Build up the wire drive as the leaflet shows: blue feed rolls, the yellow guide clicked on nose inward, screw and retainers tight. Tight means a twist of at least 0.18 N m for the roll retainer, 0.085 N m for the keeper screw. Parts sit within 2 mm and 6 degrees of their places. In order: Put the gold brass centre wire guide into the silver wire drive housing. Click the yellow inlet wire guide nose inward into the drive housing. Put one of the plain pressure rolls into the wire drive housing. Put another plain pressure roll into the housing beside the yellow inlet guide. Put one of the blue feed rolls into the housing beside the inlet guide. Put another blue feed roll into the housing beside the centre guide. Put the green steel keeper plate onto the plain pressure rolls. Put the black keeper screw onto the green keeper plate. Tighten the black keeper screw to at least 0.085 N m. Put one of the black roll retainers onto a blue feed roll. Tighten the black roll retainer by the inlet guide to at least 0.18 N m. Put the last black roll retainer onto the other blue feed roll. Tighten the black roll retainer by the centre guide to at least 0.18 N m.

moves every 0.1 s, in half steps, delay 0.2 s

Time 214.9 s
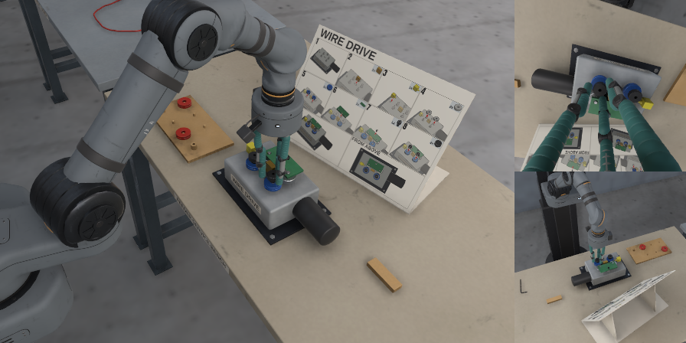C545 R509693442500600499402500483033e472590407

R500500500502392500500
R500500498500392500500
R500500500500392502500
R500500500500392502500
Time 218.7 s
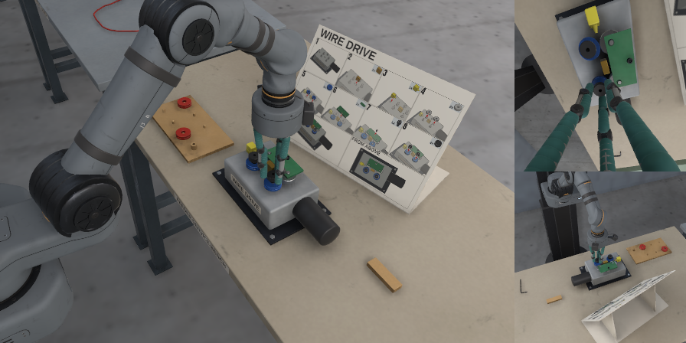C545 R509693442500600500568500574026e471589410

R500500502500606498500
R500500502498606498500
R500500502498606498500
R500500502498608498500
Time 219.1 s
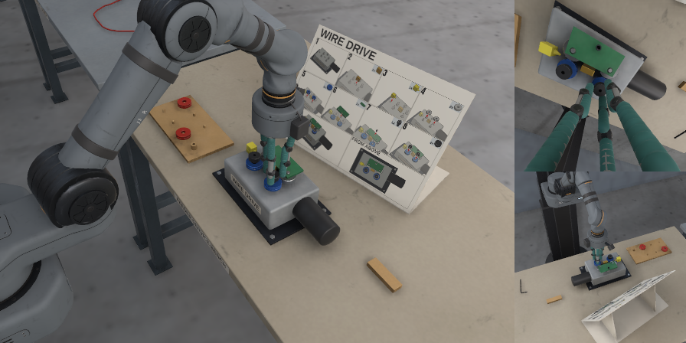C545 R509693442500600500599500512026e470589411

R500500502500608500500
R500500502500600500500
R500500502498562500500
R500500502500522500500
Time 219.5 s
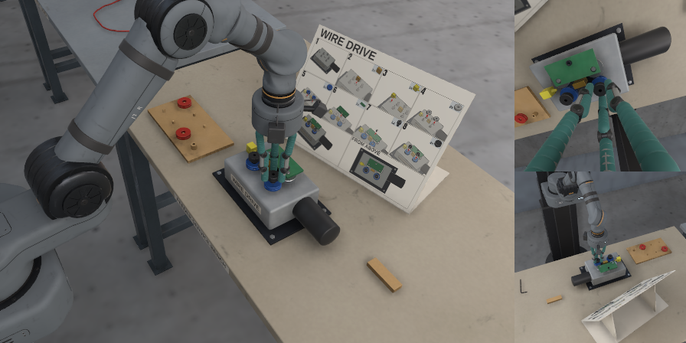C545 R509693442500600500572500430026e469589413

hold
hold
R500500502500500500514
R500500502500500500507
hold
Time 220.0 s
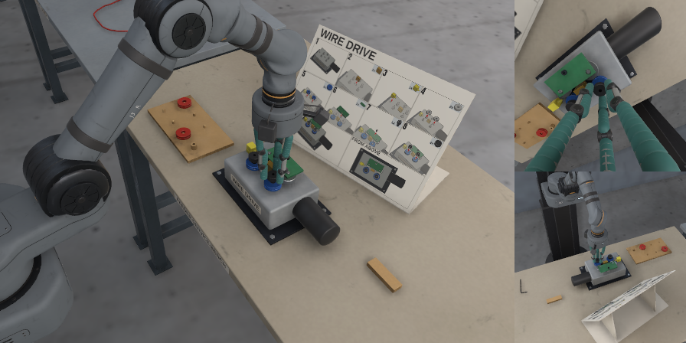C545 R509693442500600500564500423026e468589413

hold
R500500498500492500500
R500500498500454500500
R500500500500414500500
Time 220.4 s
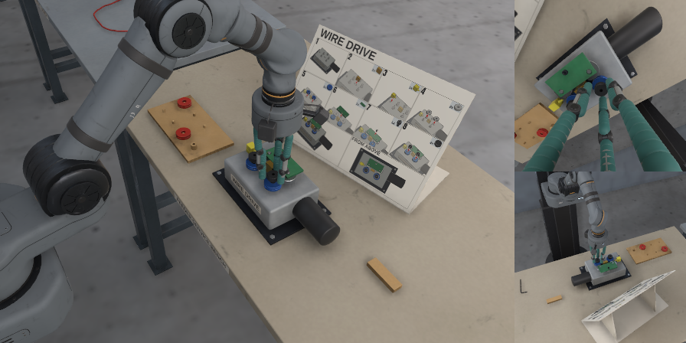C545 R509693442500600500565500424033e468589413

R500500500500396500500
R500500500500392502500
R500500498500392502500
R500500498502392502500
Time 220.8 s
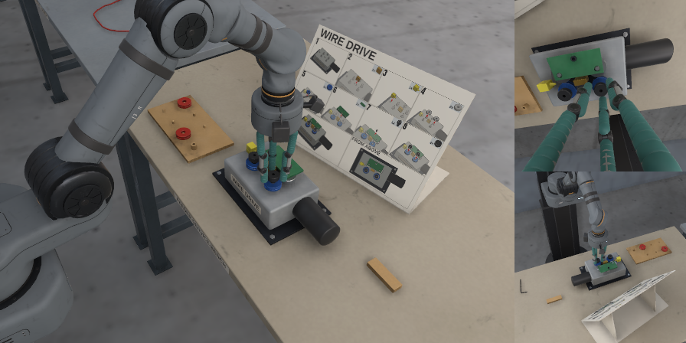C545 R509693442500600499594500467033e469589412

R500500500502394500500
R500500500502394500500
R500500500500392502500
R500500500500392502500
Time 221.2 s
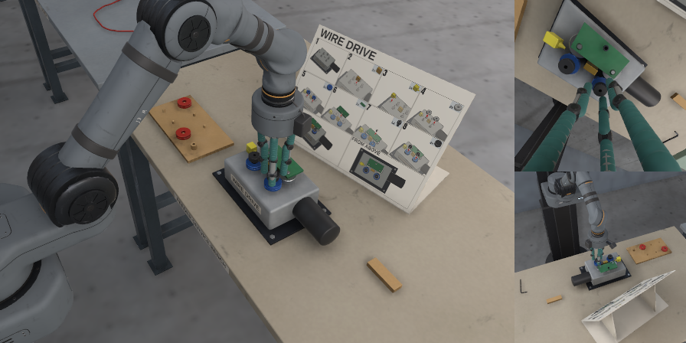C545 R509693442500600500583500555033e470589410

R500500500500394502500
R500500500500394500500
R500500500502392500500
R500500500502392502500
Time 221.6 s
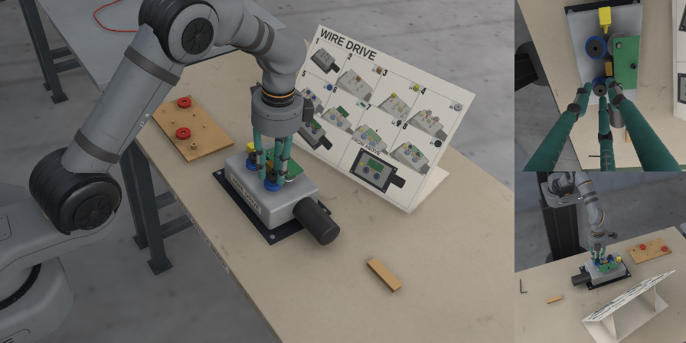C545 R509693442500600499517501599033e471589409

R502500500500392502500
R500500500500394502500
R500500500500392500500
R500500500500392500500
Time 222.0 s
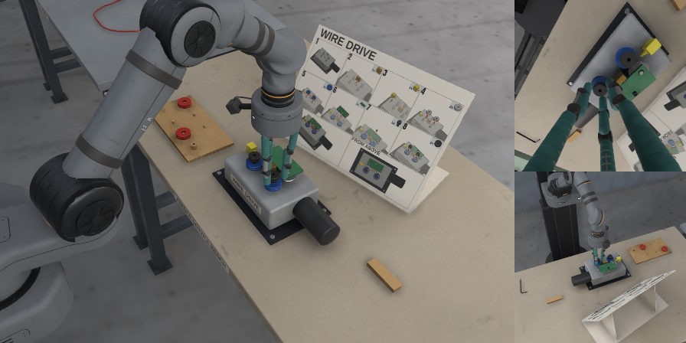C545 R509693442500600500440500580033e472590408

R500500500500392502500
R502500500500394502500
R500500500500394502500
R500500500500392500500
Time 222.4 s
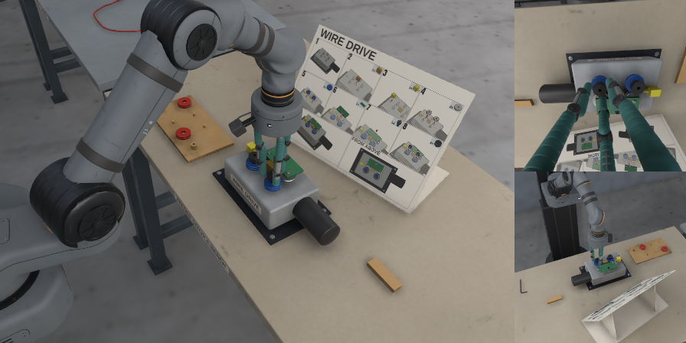C545 R509693442500600500401500511033e472591407

R500500500500392500500
R500500498500392502500
R500500500500392502500
R500500500500394500500
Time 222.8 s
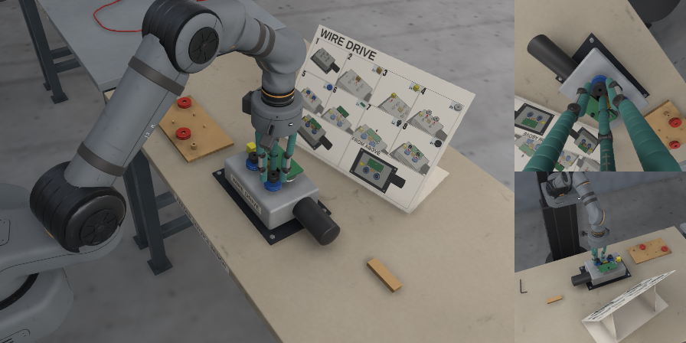C545 R509693442500600500418500443033e472591406

R500500500500394500500
R500500500500400502500
R500500500500438502500
R500500500500478500500
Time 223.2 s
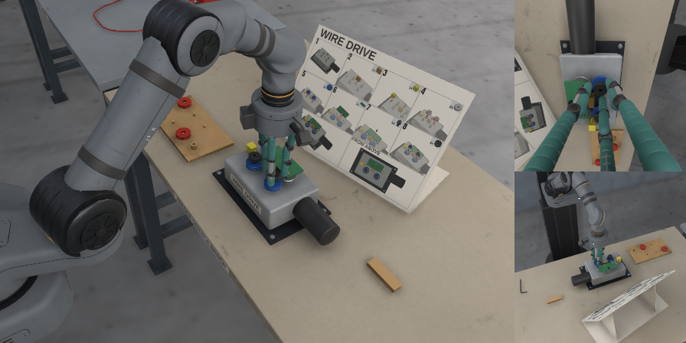C545 R509693442500600499494499400033e473592405

hold
R500500500502502500484
hold
R500500500500500500500
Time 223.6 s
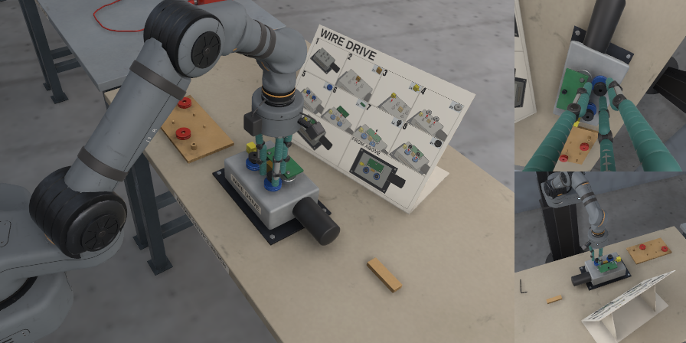C545 R509693442500600499513499401033e473592405

hold
hold
hold
hold
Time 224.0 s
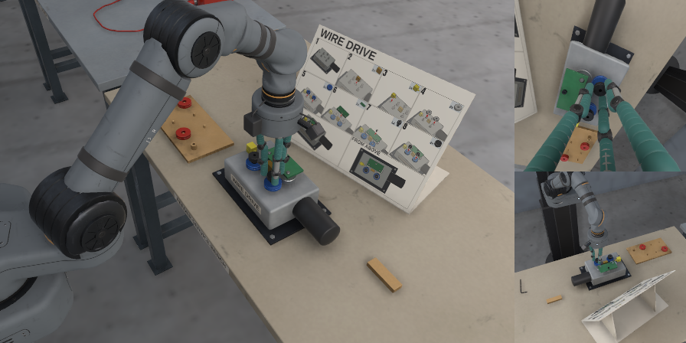C545 R509693442500600500513500401026e473592405

hold
R500500500500546500500
R500500500500590500500
R500500500500606500500
R500500500498606500500
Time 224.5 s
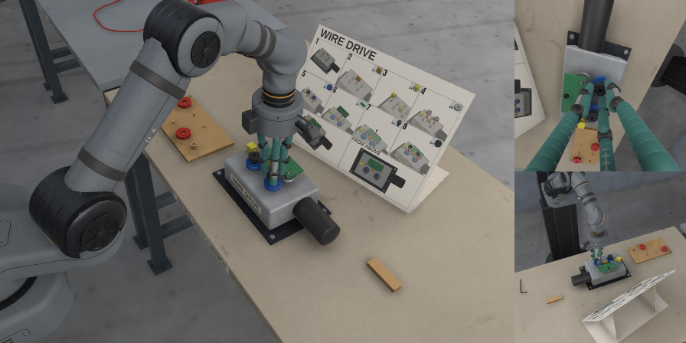C545 R509693442500600500479500402026e473592405

R500500500498606500500
R500500500500608498500e500500500
R500500500500608498500
R500500500500608500500
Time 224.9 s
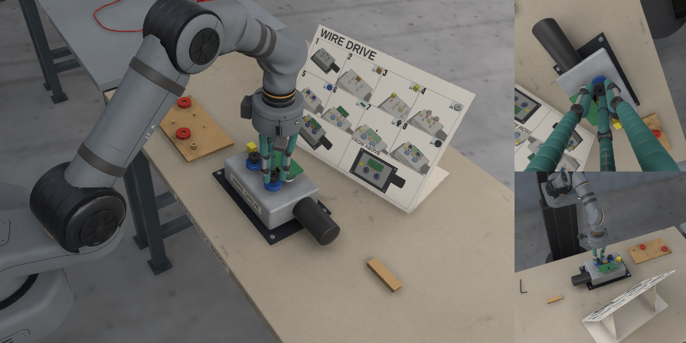C545 R509693442500600500415500448026e473591405

R500500502500608500500
R500500502498608500500
R500500502500608500500
R500500500500608498500
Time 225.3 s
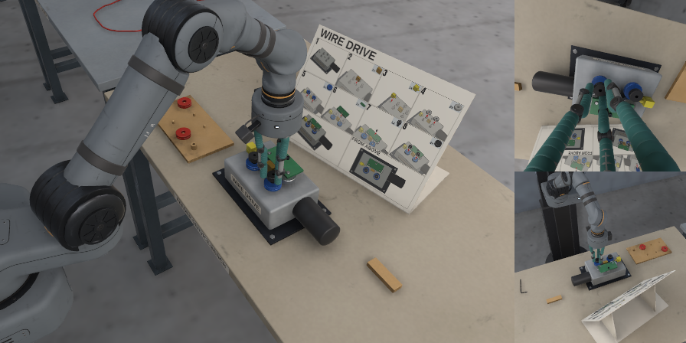C545 R509693442500600500404500526026e472591407

R500500500500608498500
R500500502500606498500
R500500502500606500500
R500500502500608500500
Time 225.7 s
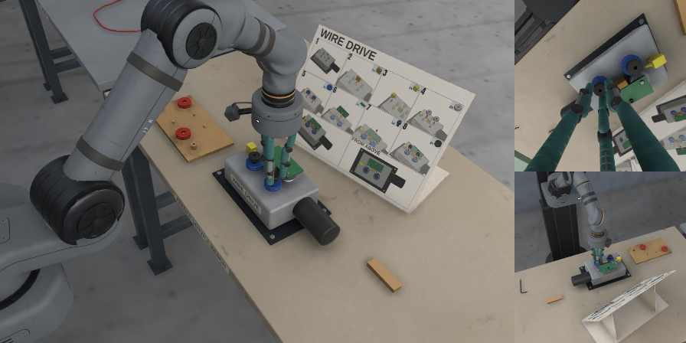C545 R509693442500600500444500583026e472590407

R500500502498608498500
R500500500498606498500
R500500500500608498500
R500500500500608498500
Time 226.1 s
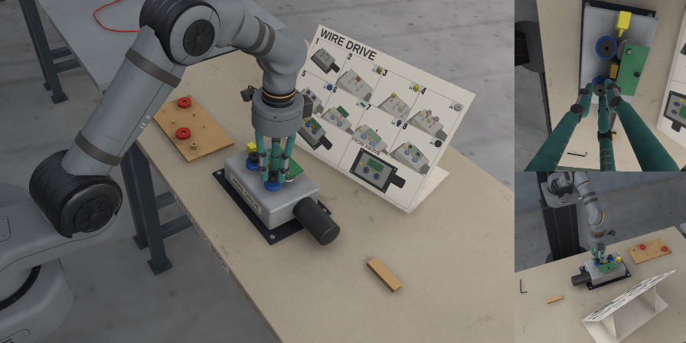C545 R509693442500600500532501595026e471589409

R500500502500606498500
R500500502500608498500
R500500502500608500500
R500500500498608500500
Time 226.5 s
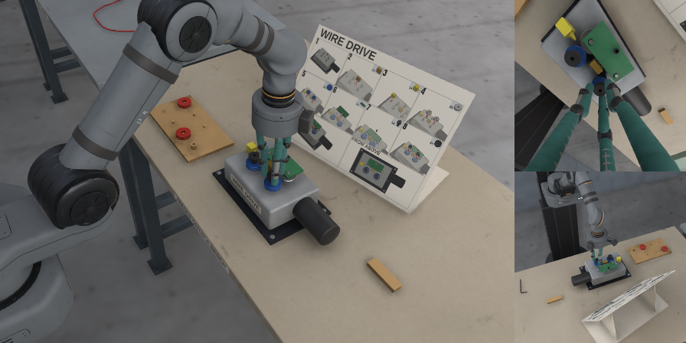C545 R509693442500600500591500542026e470589411

R500500500498606498500
R500500502498606498500
R500500502498608500500
R500500502498600500500
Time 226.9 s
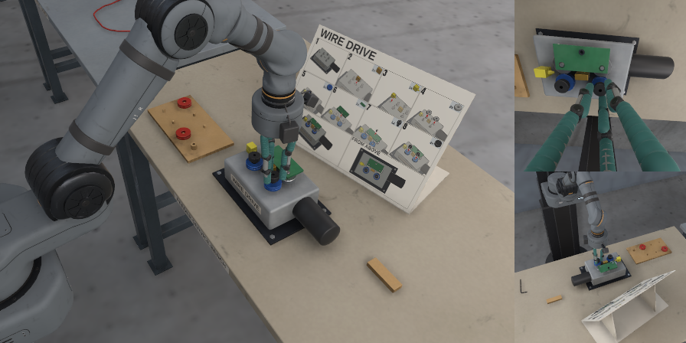C545 R509693442500600500593500462026e469589413

R500500502498562500500e500500500
R500500502500520500500
hold
R500500502500500500500
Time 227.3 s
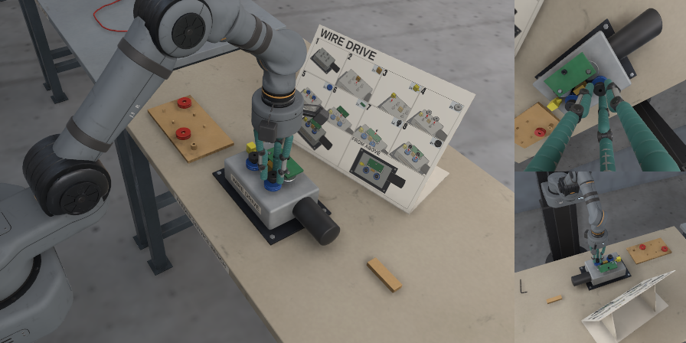C545 R509693442500600500565500424026e469589413

hold
hold
R500500500500500500514
R500500502500500500507
hold
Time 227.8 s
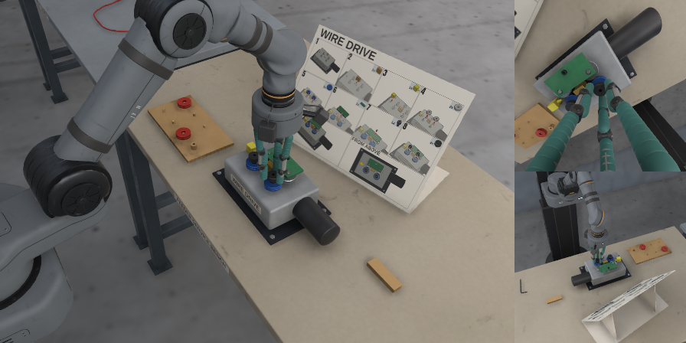C545 R509693442500600500565500424026e469589413

hold
R500500498500492500500
R500500498500454500500
R500500500500414500500
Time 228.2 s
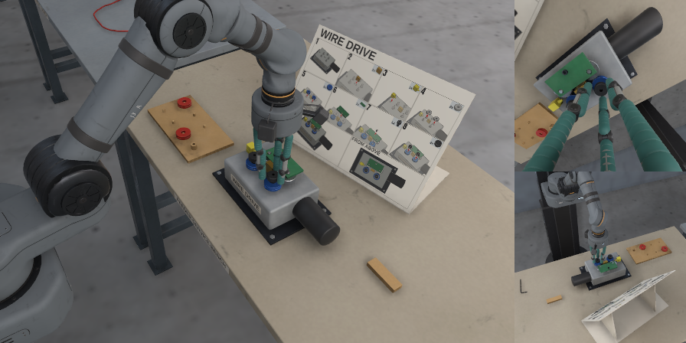C545 R509693442500600500565500424033e469589413

R500500500500396502500
R500500498500392502500
R500500500502392502500
R500498500502392500500
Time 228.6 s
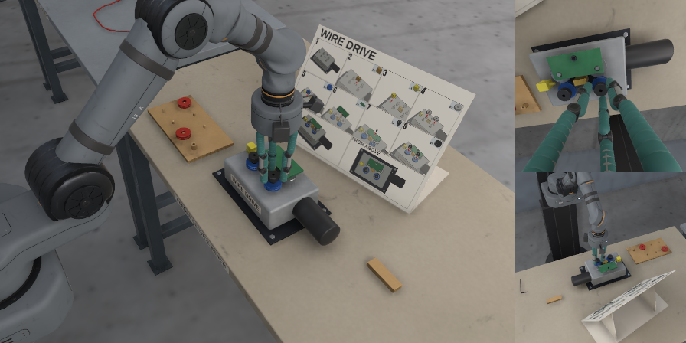C545 R509693442500600499597500477033e470589412

R500498500502394500500
R500500500500394502500
R500500500500392502500
R500500500500392502500
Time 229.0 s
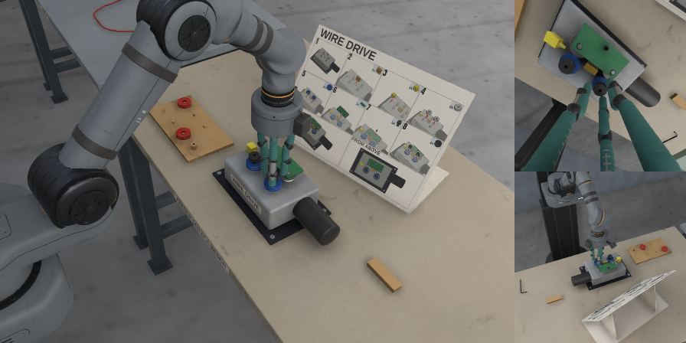C545 R509693442500600500583500556033e470589410

R500500500502394500500
R500500500502392500500
R500500500500392502500
R502500500500394502500
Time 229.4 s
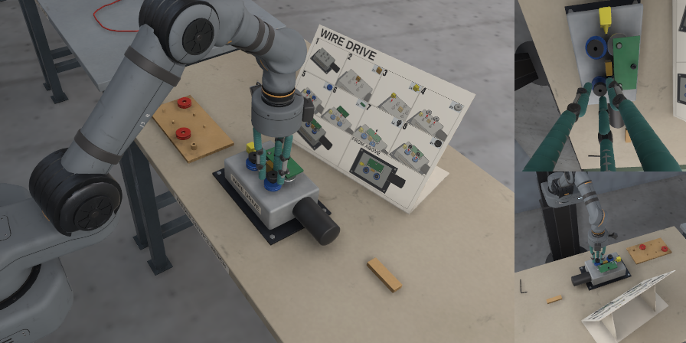C545 R509693442500600500516500599033e471589409

R502500500500394502500
R500500500500392500500
R498500500500392500500
R500500500500394502500
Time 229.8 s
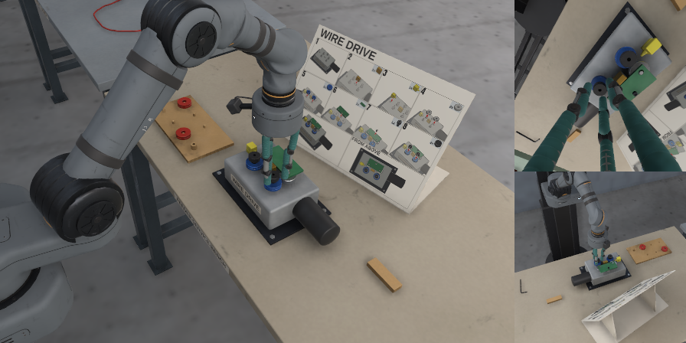C545 R509693442500600500439500579033e472590408

R502500500500394502500
R500500500500392502500
R500500500500392500500
R500500500500392500500
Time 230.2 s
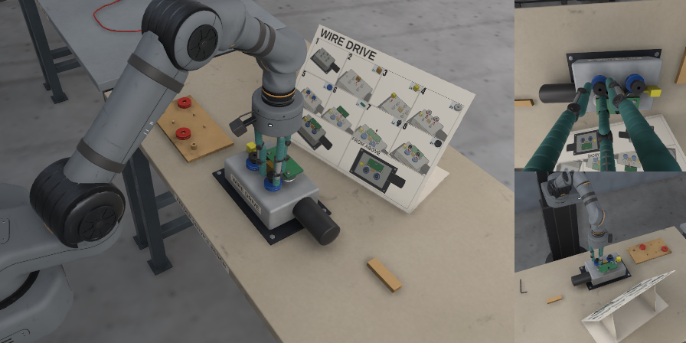C545 R509693442500600499401500510033e472591407

R500500500500394502500
R500500500500394502500
R500500500500394502500
R500500498500392502500
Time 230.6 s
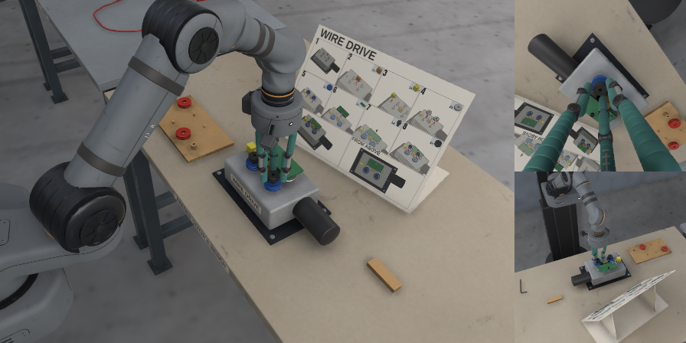C545 R509693442500600499424500434033e473591406

R500500500502392500500
R500500500502400500500
R500500500500438500500
R500500500500478500500
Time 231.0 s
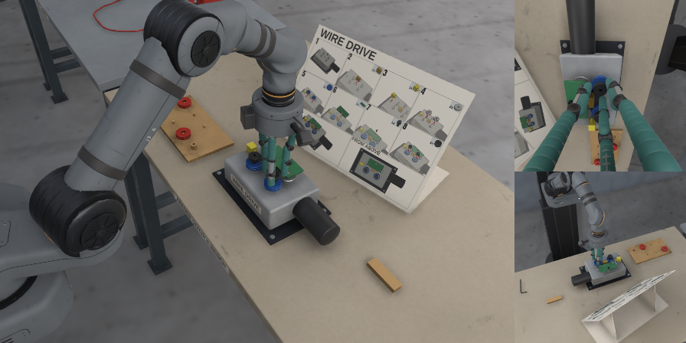C545 R509693442500600500495500400033e473592405

hold
R500500500500500500484
hold
hold
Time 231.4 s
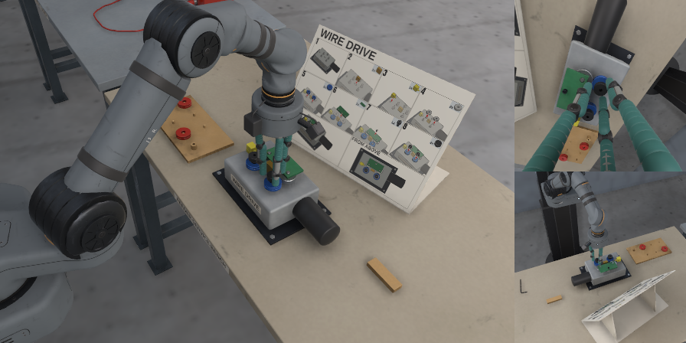C545 R509693442500600500514500401033e473592405

hold
hold
hold
hold
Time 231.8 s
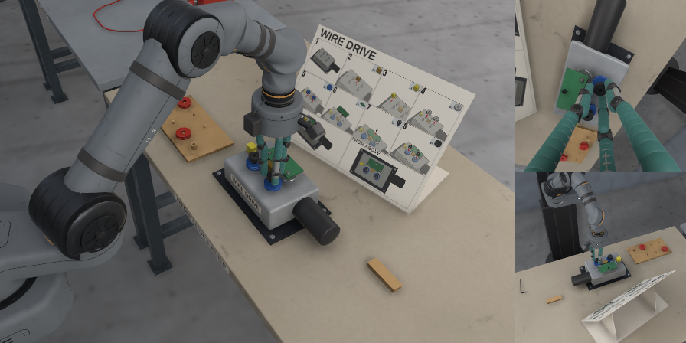C545 R509693442500600500514500401026e473592405

hold
R502500500500546500500
R500500500500592500500
R500500500500608500500
R500500500500606500500
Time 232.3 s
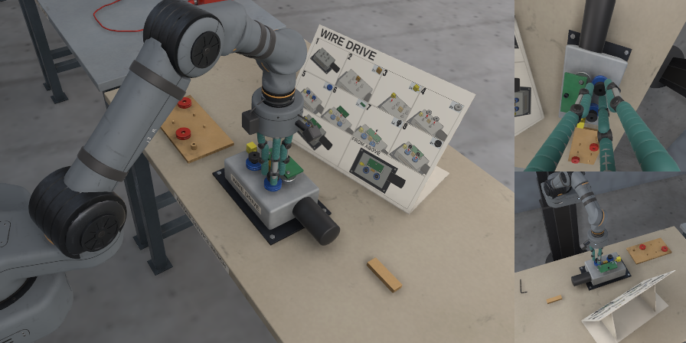C545 R509693442500600500480500402026e473592405

R500500500500606500500
R500500500498608500500e500502500
R500500500498608498500
R500500500500608498500
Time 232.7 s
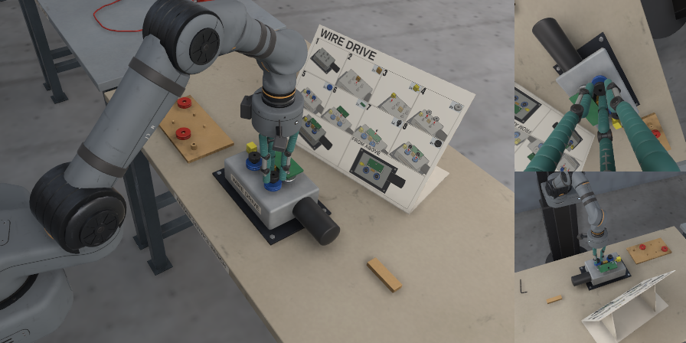C545 R509693442500600500415500447026e473591405

R500500500500608500500
R500500500500606500500
R500500500500608500500
R500500502500608500500
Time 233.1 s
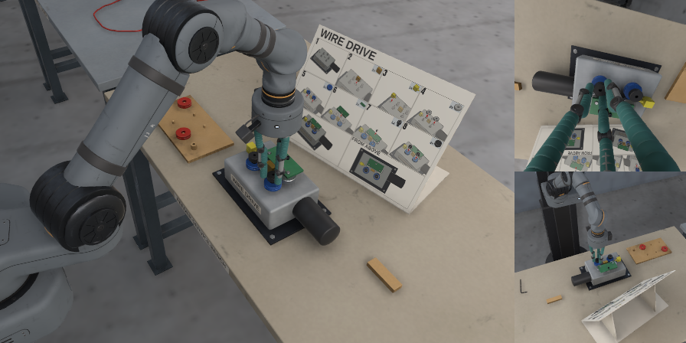C545 R509693442500600500401500515026e473591406

R500500502500608498500
R500500500498608498500
R500500500498608500500
R500500500500608500500
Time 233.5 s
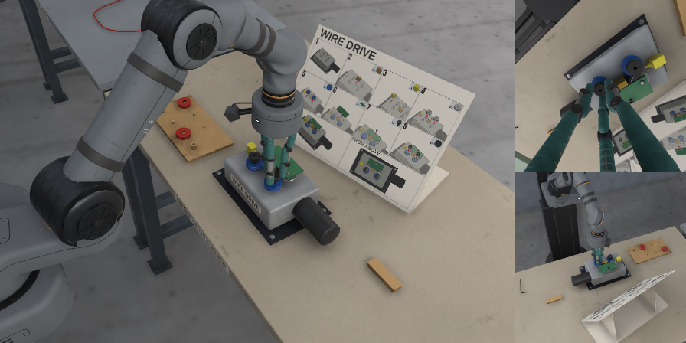C545 R509693442500600500452500588026e472590408

R500500500500608498500
R500500502500606498500
R500500502500608498500
R500500502498608498500
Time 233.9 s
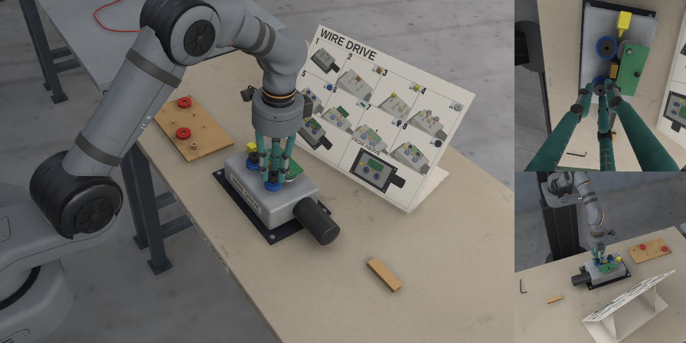C545 R509693442500600500531500595026e471589409

R500500500498606498500
R500500500498608498500
R500500500500608498500
R500500502500606498500
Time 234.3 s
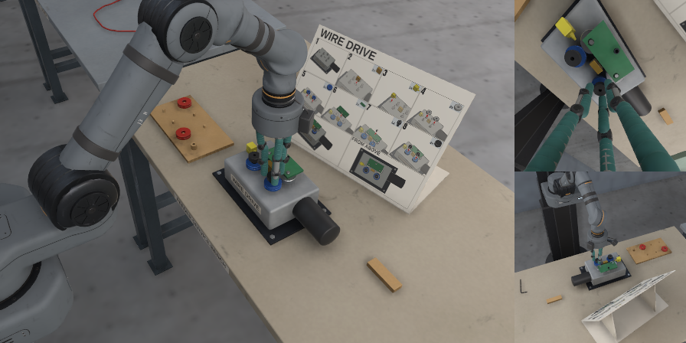C545 R509693442500600500591500542026e470589411

R500500502498606500500
R500500502498608500500
R500500502498608498500
R500500502498600498500
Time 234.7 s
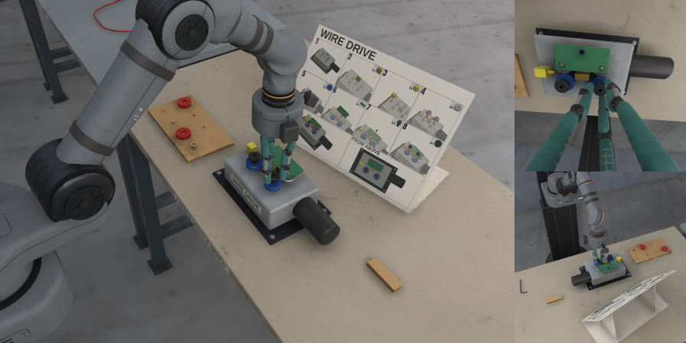C545 R509693442500600500593500463026e469589412

R500500502500562500500
R500500502500522500500
hold
hold
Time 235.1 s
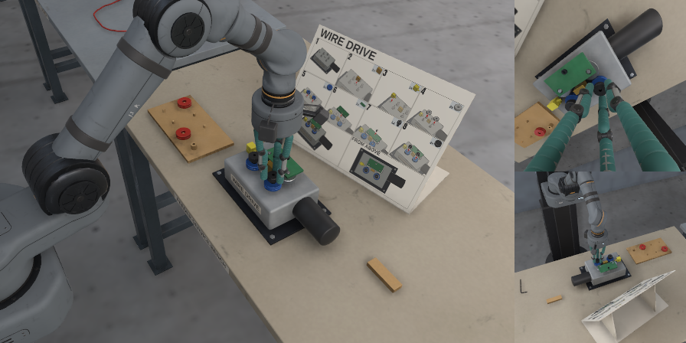C545 R509693442500600500565500424026e468589413

R500500502500500500515
R500500500500500500507
hold
R500500500
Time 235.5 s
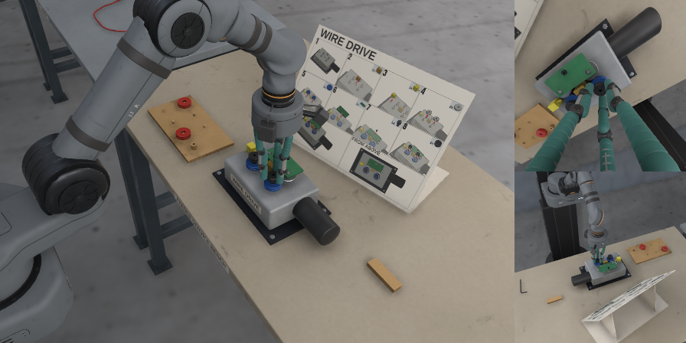C545 R509693442500600500564500423028e468589413

R500500500500492500500
R500500500500454500500
R500500500500414500500
R500500498500396502500
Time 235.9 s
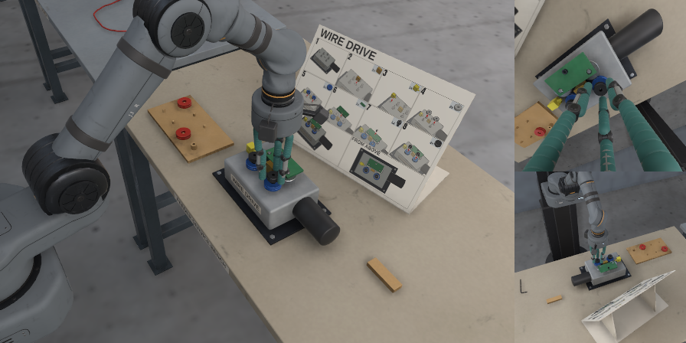C545 R509693442500600500575500434033e468589413

R500500498500392502500e512500486
R500500500502392500500
R502500500502392500500
R500500500500394502500
